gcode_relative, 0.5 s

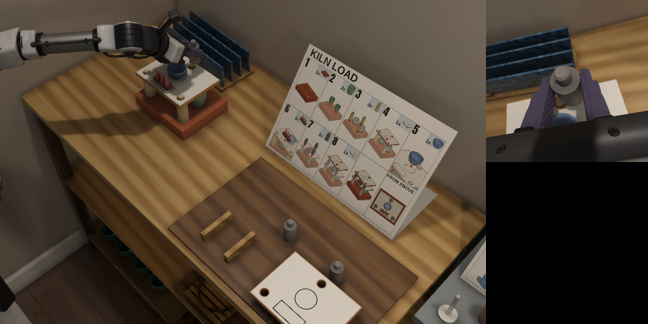R 898 -118 199, 75 -28 -59, -35 -94 0, 29. Base. Camera -99 -782 1154, 57 30 -77, 45 -89 -1

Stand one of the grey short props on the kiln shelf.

G91 G1 X13.5 Y21.9 Z-26.5 A0.0 B0.0 C0.0 S23.0
